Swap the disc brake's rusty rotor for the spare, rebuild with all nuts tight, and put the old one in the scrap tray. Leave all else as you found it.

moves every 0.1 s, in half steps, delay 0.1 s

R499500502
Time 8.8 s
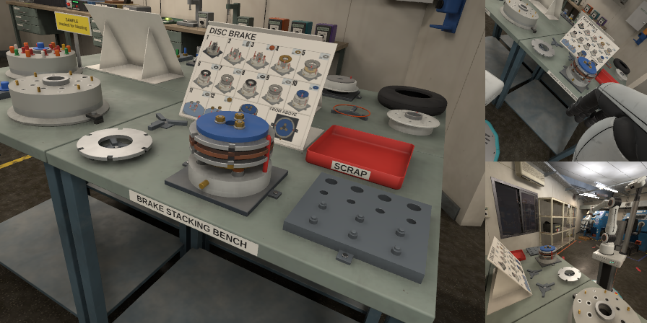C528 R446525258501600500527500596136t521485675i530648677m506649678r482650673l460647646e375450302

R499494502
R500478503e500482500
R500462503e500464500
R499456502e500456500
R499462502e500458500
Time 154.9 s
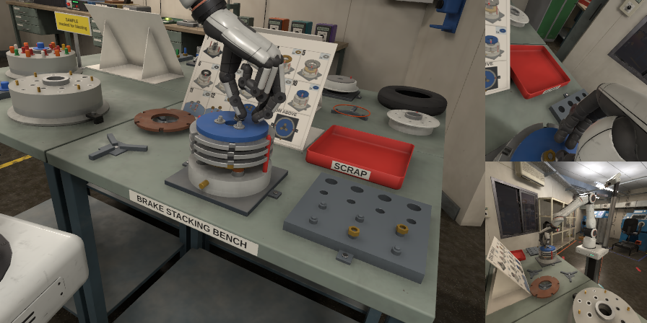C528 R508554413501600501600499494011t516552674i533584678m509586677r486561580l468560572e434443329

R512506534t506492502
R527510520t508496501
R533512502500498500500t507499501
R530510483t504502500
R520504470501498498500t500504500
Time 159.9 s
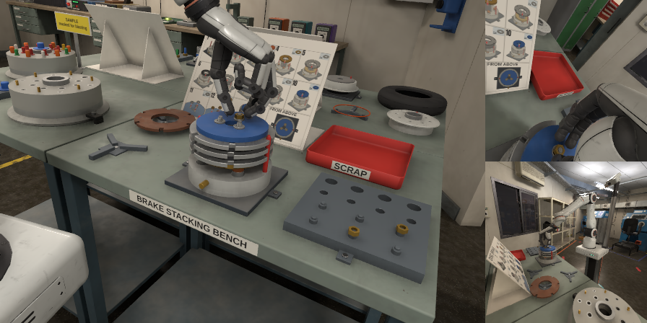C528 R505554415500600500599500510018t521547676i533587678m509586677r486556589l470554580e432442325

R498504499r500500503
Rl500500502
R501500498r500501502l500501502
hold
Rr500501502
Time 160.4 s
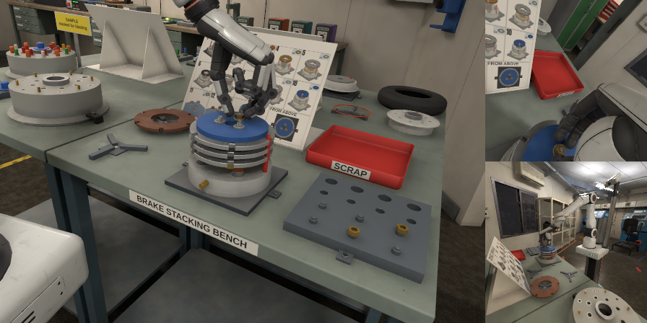C528 R505555415500600500599500510018t521547676i534587678m509586677r486557593l470555584e432442325

R500500497500502500500t500502500i500498500m500498500
R498504499500506500500t500504500i500495500m500496500
R497506500501512498500t500504500
R497504500501516498500t500504500i500495500m500496500
R498502499500522500500t501503499i499498499m500499500
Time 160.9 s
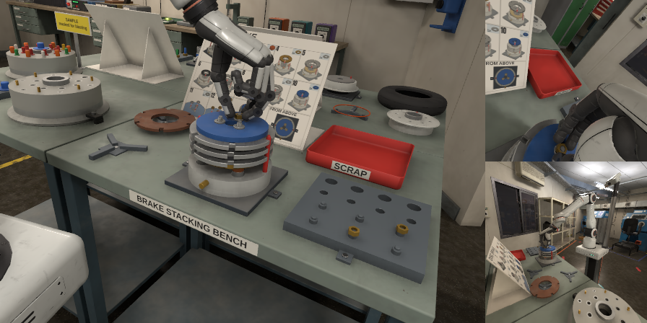C528 R505556415500600501600500502011t521550677i534582678m509583678r486557594l470555584e433442327

R500502500499552502500t502513496i498494498m500494497r499500497l500501498
R500502500497582500500t503522492i498490496m499489495r500500496l501501496
R500500503498598499500t503525491i498489496m499488494r500500496
R503500502498602499500t504525491i498489496m499487494r500500496l501501496
R504502501499606502500t504522492r500500496l501501496
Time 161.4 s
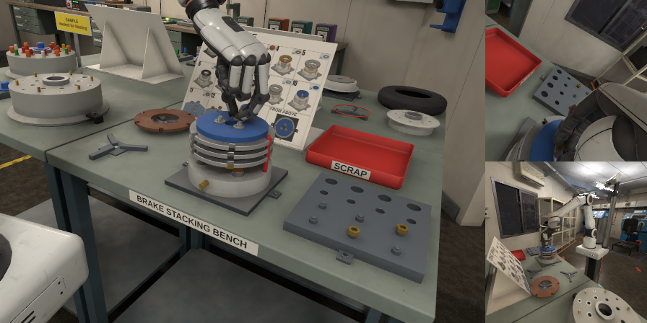C528 R505555416501600501575500434000t521558674i533576676m508582677r486557589l470556580e439450346

R506508499498608503500t503517494i498494498m500490496r500500496
R504510501499608502500r500501496l500501497
R506510499499608502500t503513495m500491496r500501496l500501497
R506510499500608503500r499501496l500501497
R504510498500610503500t504511495r499501497l500501497
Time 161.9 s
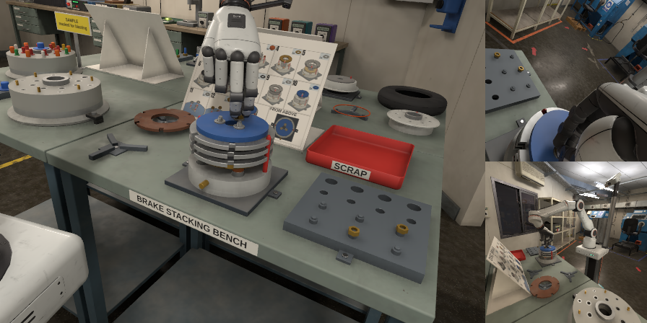C528 R506555416501600500483500402000t518563672i532574676m509582677r486558583l470558574e456466363

R502510497502608501500t505510496i499497498m500490495r499501497
R500510497502606501500t506509497r500502498l500501499
R500510497502602501500t506506498i499500500m499489496r500502499
R502510497502596501500t506505499i500499500m499490497r500502500
R502510497504580501500m499490496l501500501
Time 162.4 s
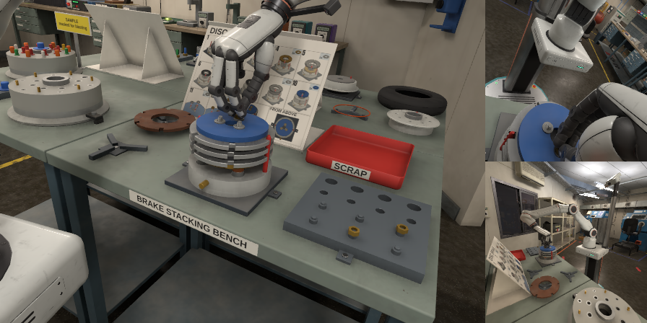C528 R506555415501600498409500459000t516565671i532574675m509583678r486560580l469559573e468470359

R501510498504546501500t507506498i499498499r500500501
R500510500t507506498i499498499m499489495
Rt507507497i499498499
Rt507508497i499497499m499488495r499501499
Rl500499500
Rt506500501i500502501m500493497r500499502l500499502
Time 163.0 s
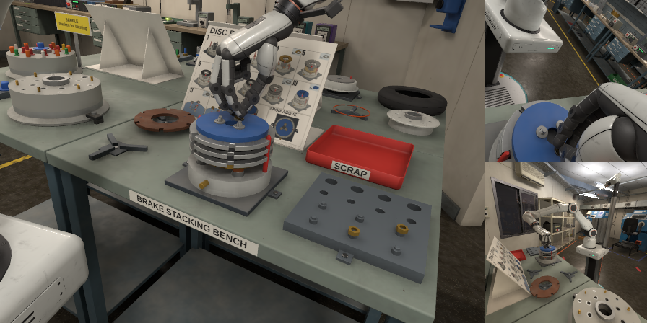C528 R507555415500600500402500478000t516565671i533573675m508584678r485561581l469559573e469468355

Rt505488504i501509502m501499499r500499506l501497507
Rt505482505i501513503m501503500r500497511l502496507
Rt505479505i501514503l501498508
Rt503480505i501513503m500502500r500499506l500500505
R501504498t501494501r500500503l500500502
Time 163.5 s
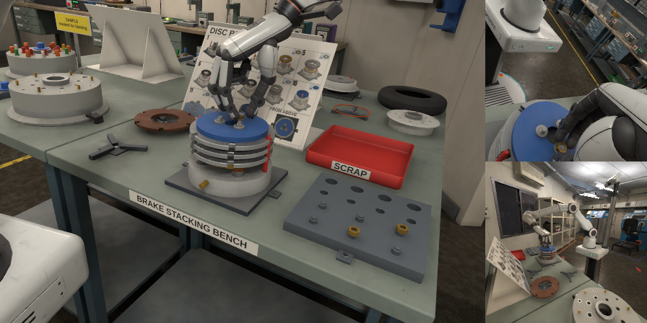C528 R506555415500600500402500478021t522545677i534588678m509586677r486557592l470555583e469468355

R501500498t500501500i500500501m500502502l500500501
R502492497500496500500i500497500m500502502
R510474487500484500500t499503500m500502502
R519462474500470500500
R537470457500452500500m500499499
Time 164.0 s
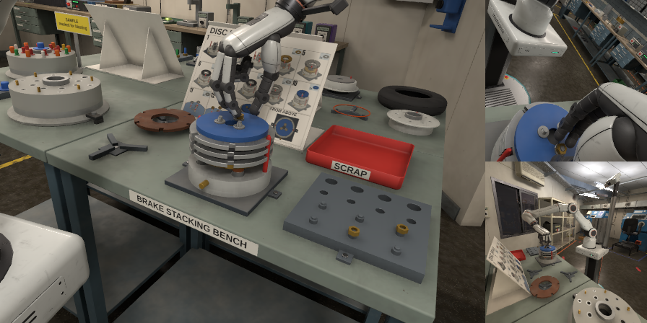C528 R509551413500600501406500466020t521546677i534587679m509588679r486557594l469555584e469468355

R550486445499440502500
R560494435496434502500m500499499
R564496428494428501500m500499500
R567498423494422501500
R573502418494414501500
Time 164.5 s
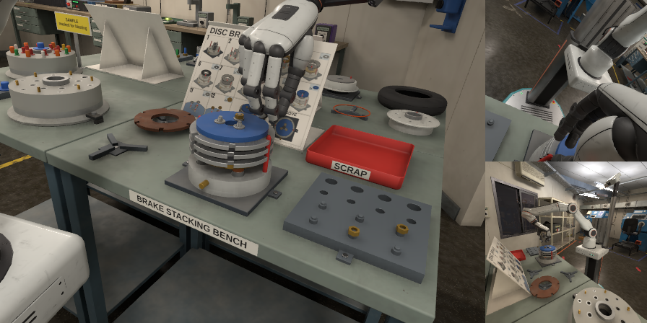C528 R525549395498600500445499416019t521546677i534587678m509587678r486557594l469555584e469467354

R577512413493412500500
R573534415494420498500
R568556421495430496500
R562576429495442496500
R555582436497452498500
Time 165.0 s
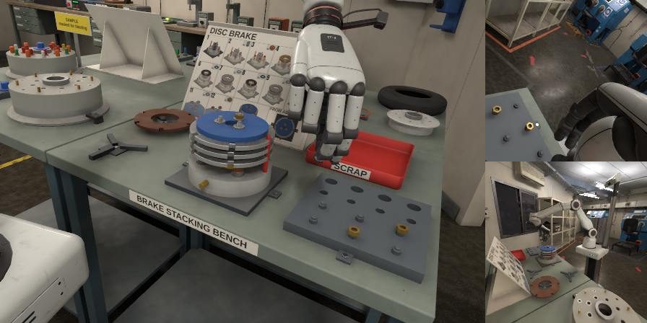C528 R545561373499600496513496401019t521546677i534587678m509587678r486557594l469555584e465459345

R547580443498458496500
R540570450499462494500
R529552461501470496500
R519534474500480497500
R510514487
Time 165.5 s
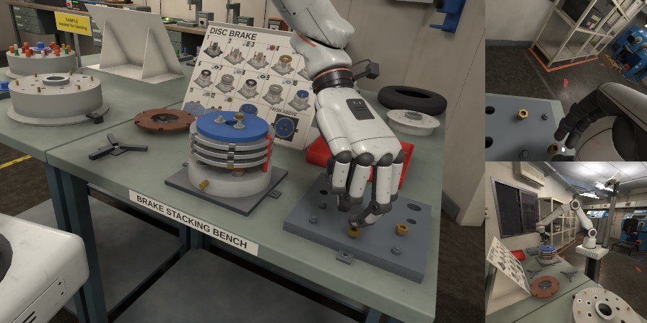C528 R556578362502600495543495410019t521546677i534587678m509587678r486557594l469555584e468459341

hold
R498498499
hold
hold
R498508496
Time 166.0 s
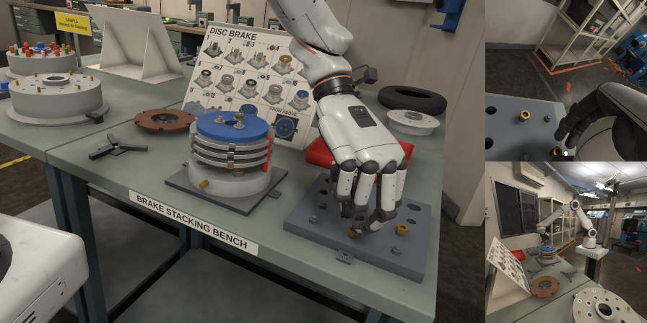C528 R557579361503600495543494410019t521546677i534587678m509587678r486557594l469555584e468459341

R498516496
R498520496
R498518499
R498514499
R498510499
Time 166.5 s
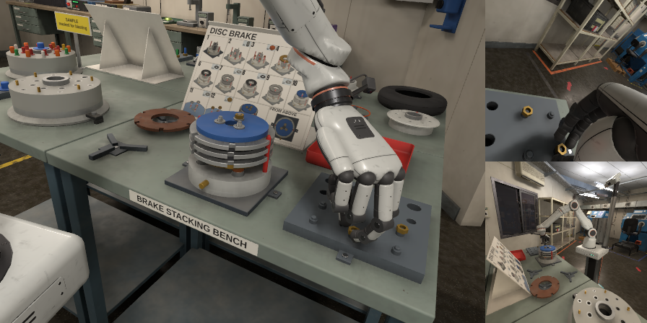C528 R557584361503600494543494410019t521546677i534587678m509587678r486557594l469555584e470461343

hold
hold
Rt500503500i500496500m500497500
Rt500505500i500493500m500495500
Rm500494500
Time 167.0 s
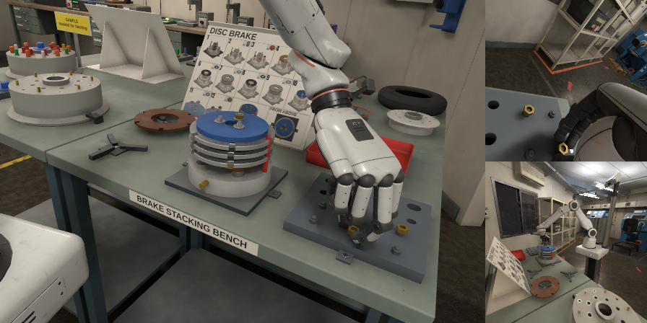C528 R557584361503600495543494410014t521548677i534584679m509584678r486557594l469555584e470461343

Rt501503499i499498499m500499499
Rt501506498i499498498m500498498r500500498l501500499
Rt501509497i499497498m500497498r500500496l501501496
R498502499t501510497i499496499m500495498r500500496
Rr500500496l501501496
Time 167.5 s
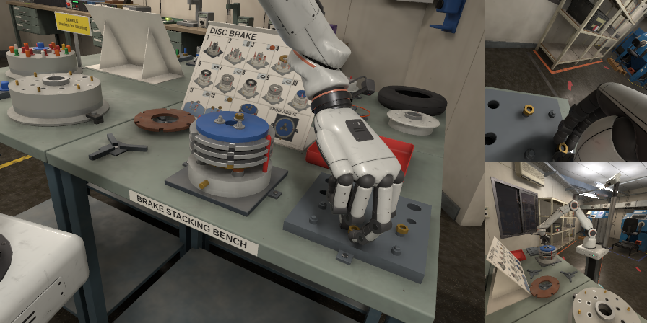C528 R557584361503600495543494410009t521551676i534581677m509583678r486557590l470556581e470461343

R498500499t501508498m499495498r500500496l501501497
R497496498r500501496l501501497
R497490498r500501496l500501497
R498478499
R496466502t500505499i500498499m500497499r500501496l500501497
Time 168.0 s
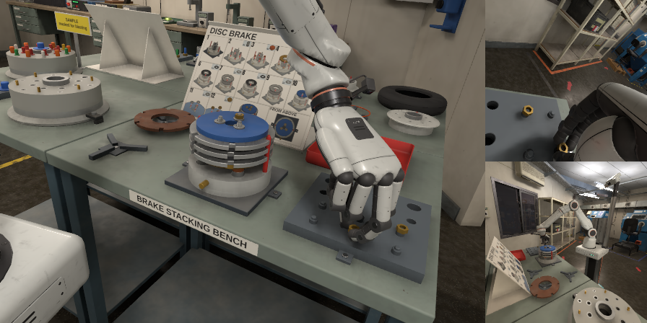C528 R556582361503600495543494410009t521551676i533581678m509583678r486558585l470558576e469460342

R488444509r500501496l500501497
R477422518500498500500
R465400527t500506498r499502498l500501498
R455388534500498500500t500507498m500496499
R442392544500498500500t500508497i499497499m500495498r499502499
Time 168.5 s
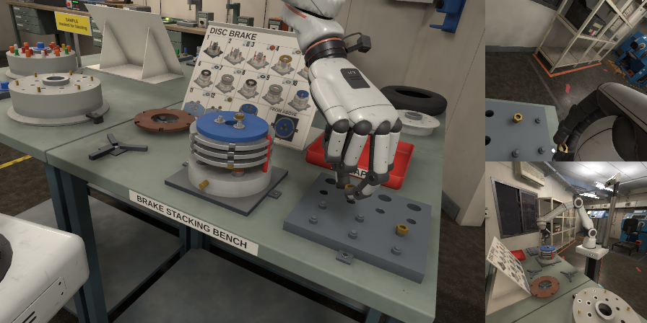C528 R549560367503600495544494411009t521551676i534581677m509583678r486560580l469559573e458452337

R428408556499496502500r500501499
R412442569499496502500i499496499
R399476579499496502500t501508498m500494498
R394496583499496502500
R395500584500496503500
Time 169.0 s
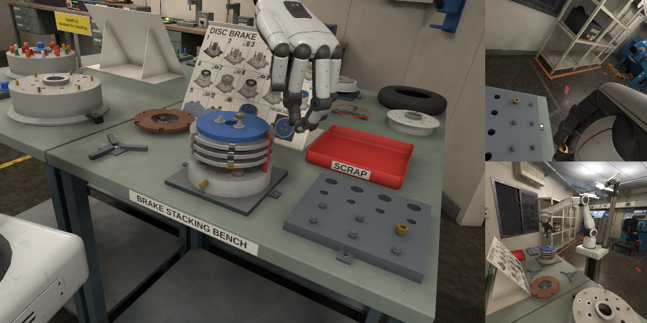C528 R525546386504600494547493412009t521551676i533580677m509583678r486561580l469559572e446448338

R395500584500496503500
R397504583500496503500
R408510571
R427512555502498504500
R449510539
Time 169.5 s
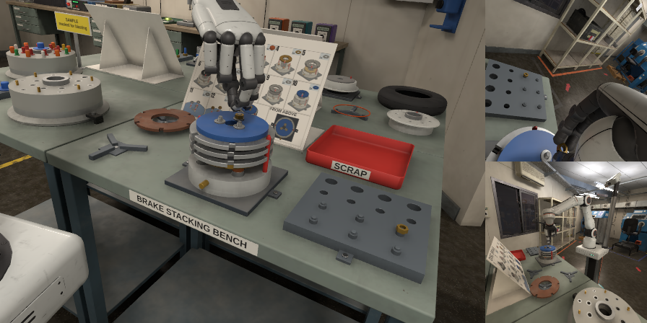C528 R500547406504600494550493414009t521551676i533580677m509582678r486561580l469559572e440450347

R468510523503498502500
R484516511
R496522502
R501520498i500498499
R500514497
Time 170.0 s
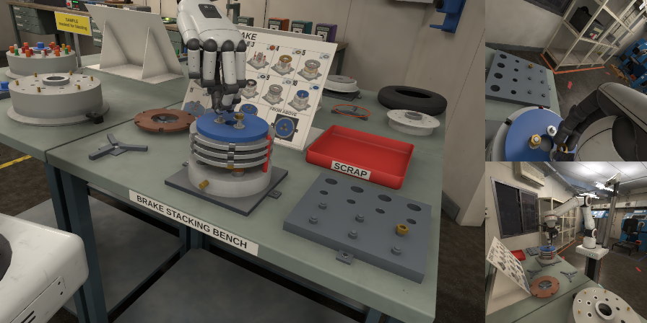C528 R495552410503600495551494414009t521551676i533580677m509582678r486561580l469559572e439451350

R500506497
R500500497500500500500
R500498497
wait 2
R500502497
R500504497
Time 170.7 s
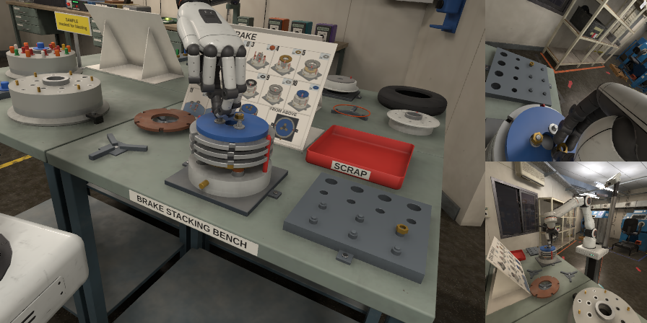C528 R495553410503600495551494414009t521551676i534580677m509582678r486561580l469559572e439452350

R498504496
R497502498
R499502494
R502502494
R504500498
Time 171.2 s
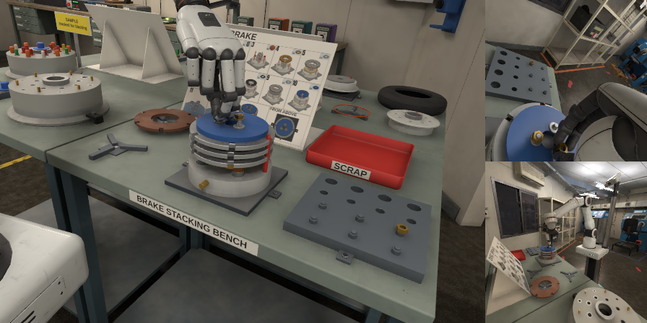C528 R495555409503600495551494414009t521551676i534580677m509582678r486561580l469559572e439452350

R504500501
R499500502t499509498i500498500m499494497
hold
R497502498
R499502494
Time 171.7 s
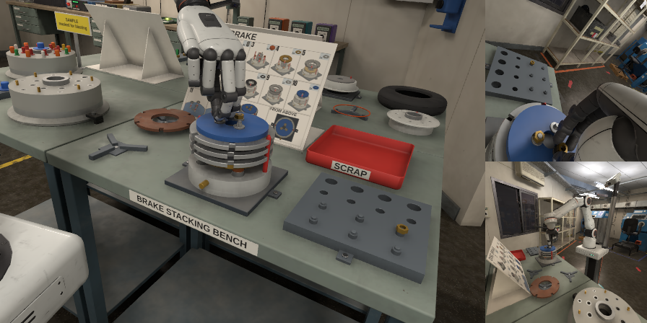C528 R495555410503600495551494414008t520551676i534580678m508583678r486561580l469559572e439452351

hold
R501500496500502500500
R501500498500516500500
R502500497500534500500
R502500497500566500500
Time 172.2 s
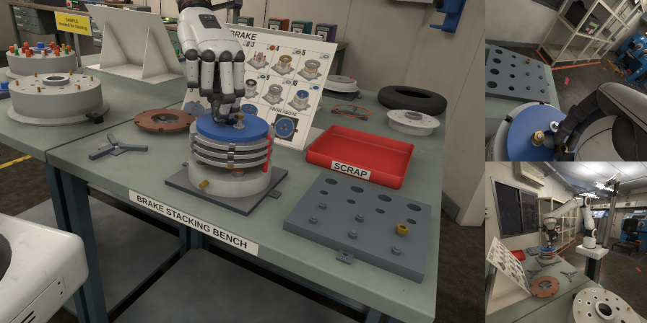C528 R495555410503600495540494408008t519551676i534579678m508582678r486561580l469559572e441454353

R504500495500594500500
R505500496500606500500t503510497i499497499m500495498
R505500496502600501500
R504500495500562503500
R501500496500522503500
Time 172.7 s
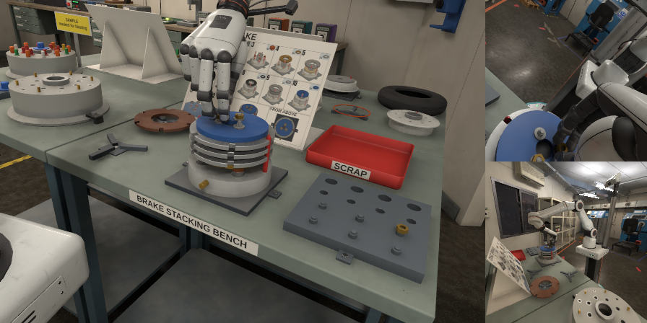C528 R496555410498600494460494408006t519552676i534579678m508580677r486561580l469559572e455464361

hold
hold
R497496488507498498500t503507498i499498499m500497499
R495492479512498494500t501502500i500499500m500499500
R504494471t500501500i500501500m500501500
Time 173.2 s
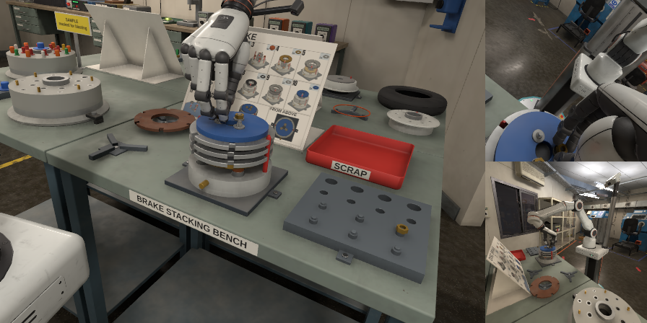C528 R495555409500600499459499409009t519548677i534578677m508578676r486561580l469559572e454461357

R515496464t500503499i501503500m500503500
R509502462500498500500t502505498i500504500m500504500
R490502463t502507498m500504501
R472502474500498500500t499504498i500504500m500503500
R463500490t497502498
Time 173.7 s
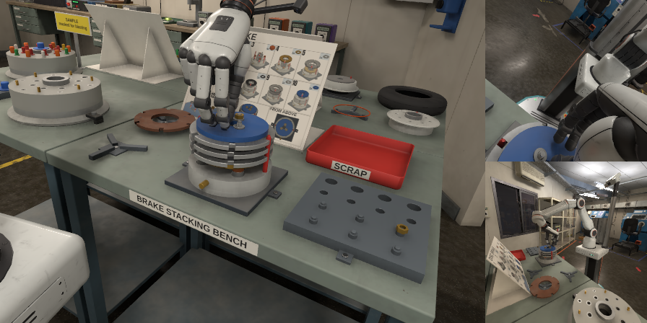C528 R496555400501600501460501408015t523547677i534583677m508584677r486561580l469559572e451456351

R463500510499498502500t495501499
R471498526499496502500t494498500
R489498532t495495501
R509496532500496500500t497493501
R526496519t499495501r501500500l499500500
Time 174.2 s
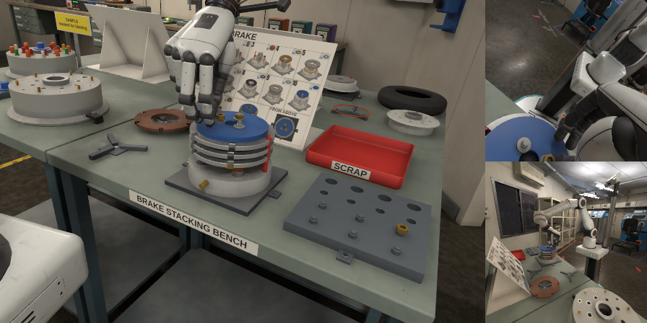C528 R491555406500600500462500407015t516548675i534585677m508584676r486561580l469559572e450458355

R532498504t501496501
R532500487502498501500t503498501
R525500473t504501501r499500500l501500500
R509502464501498498500t505504500
R492502464t505508499
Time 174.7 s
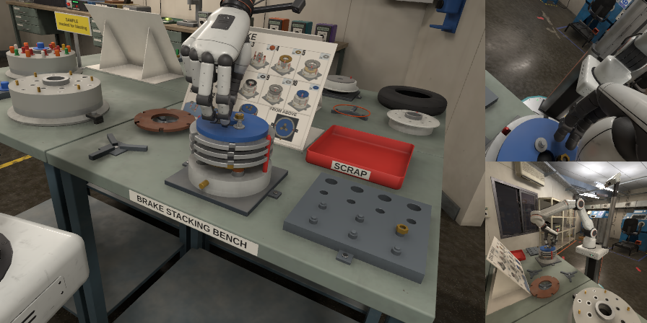C528 R498555404500600501464501407025t518538678i534585677m508584676r486561580l468559572e453458354

R475502474498498499500t503511498
R464500488t499511498
R462498507500496500500t495507498
R469496522t493502499
R486496529t494497500
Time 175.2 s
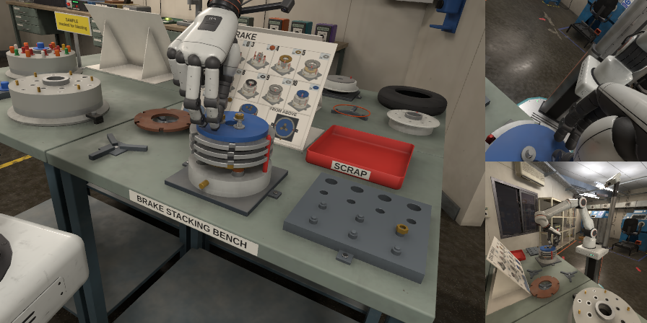C528 R491555402501600501465501406008t521555674i534585677m508584676r486561580l468559572e449455352

R506498532499498502500t496494501
R523498522t499494502i500501501r500499501l501499501
R532498507502498501500t501493502
R534500488503496500500t504493502r500500501
R529502474t506497502
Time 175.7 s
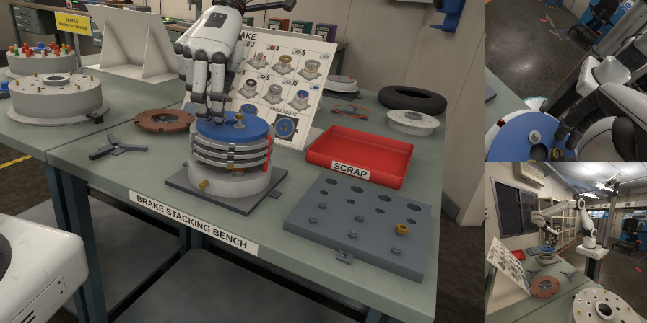C528 R496555407499600500467500406021t513543676i534586678m508584676r486560581l469558573e452459356

R513502465t508502501
R496502462498498499500t506507499
R476502472t503509498
R464500485500498500500t500509498
R462498504t496506498
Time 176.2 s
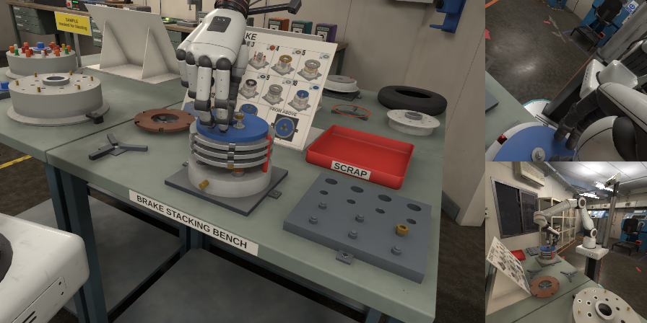C528 R495556400500600501468501405015t527548676i534586678m508584676r486560581l469558573e450455351

R467496521499498502500t492502499
R485496531t493497500
R503498532500496500500t494493502
R521496523t497492502m500500501r500500501l500500501
R533498509t500491503
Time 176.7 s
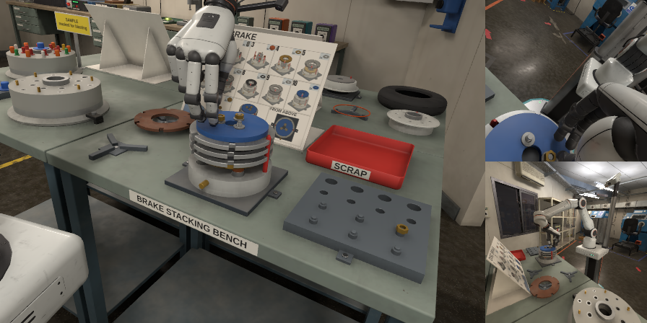C528 R492555407500600500470500404012t515551675i534586678m508584677r486560581l469558573e450458355

R534500491502498501500t503492502
R529502474t505495502
R513504465501498498500t507499501
R496504462t506505499
R477502471498498499500t503508498
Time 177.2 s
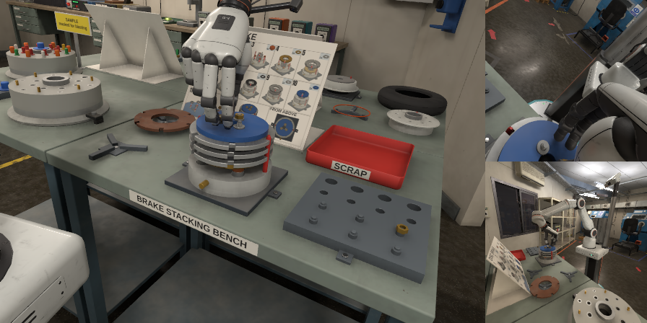C528 R498555402500600501472501404026t522538678i534586678m508584677r486560582l468558574e451456352

R466502485t500510498
R462500504500498500500t496508498
R464498518499496502500t492504499
R481496529t491499500
R503496532t493494501
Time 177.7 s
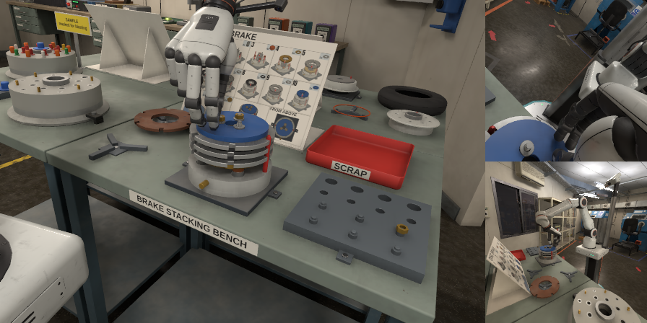C528 R491555404500600500474500404010t520554674i534586678m508584677r486560582l468558574e448456353

R519498524502498501500t496493502
R530498510502496501500t500493502
R533500492t502494502
R529502477t505497501
R516504465501498498500t506500500
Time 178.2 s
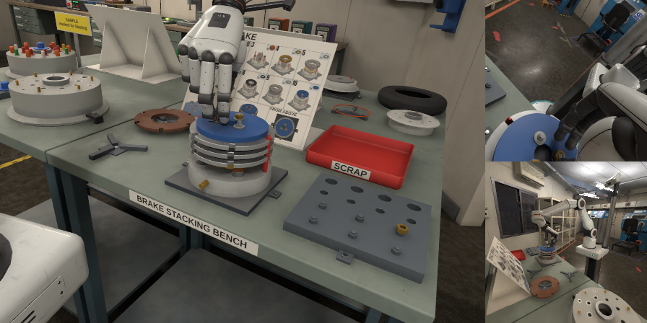C528 R497555406499600500475500403023t514541677i534586678m508584677r486560582l468558574e451458355

R497506460t507504500
R477504471498498499500t503507499
R465502484t500508498
R462498501500498500500t495507498
R465498517499496502500t491503499
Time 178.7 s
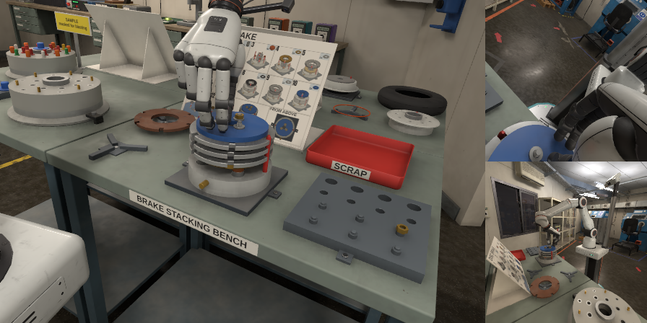C528 R495556400501600500476501403015t528549676i534586678m508584677r486560582l468558574e449455351

R481496529t492498500
R501498533t494494501
R519498524502498501500t497493502r500499501l501500501
R530498510502496501500
R533500492t502496501
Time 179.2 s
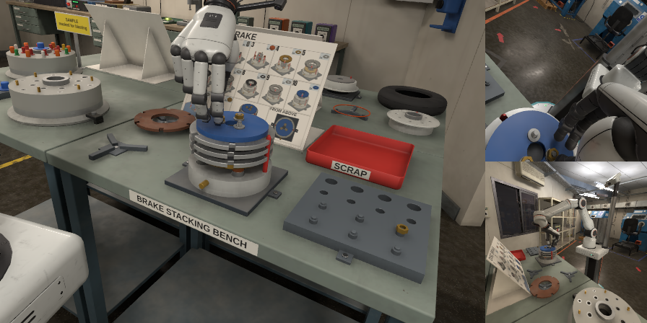C528 R494555407499600500479500402017t515547676i534586678m508584677r486559583l469558575e450458356

R528500479501498498500t504498501
R515502466t506500500
R499504462500498500500t507504500
R481506469t504507499
R465506479498498499500t501510498
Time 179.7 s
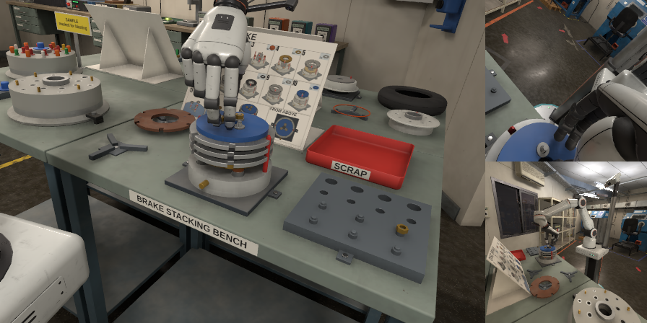C528 R497555401500600501481501402020t525543677i534586678m508584677r486559583l469558575e449455351

R460502500t496506498
R463498517499498502500t492504499
R483498527499496502500t493499500
R499498532t494495501
R518498523500498500500t497494501
